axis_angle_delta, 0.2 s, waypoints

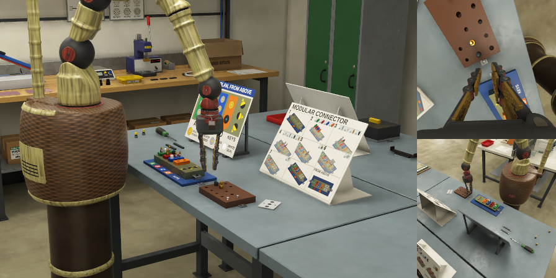R 264 -459 91, 0 1 -100, -79 62 0, 24. Base. Camera -1179 -1857 725, 69 67 -26, 70 -72 0

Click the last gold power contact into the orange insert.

position: -0.9 -4.9 -0.9; rotation: -0.08 0.00 1.00 7.7
base: 0.0 0.0 0.0
